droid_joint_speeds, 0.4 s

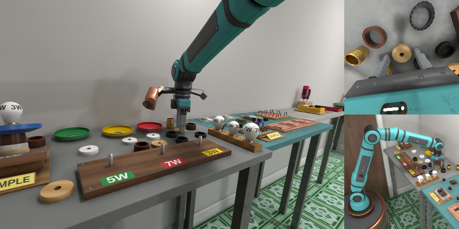R joints 11 18 96 0 66 -79, 801 -145 781, 0 0 -100, -92 38 0, 67. Camera 226 237 978, 84 -50 -21, -50 -87 5

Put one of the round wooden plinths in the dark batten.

[0.00, 0.01, 0.02, 0.00, -0.02, 0.00, 0.39]
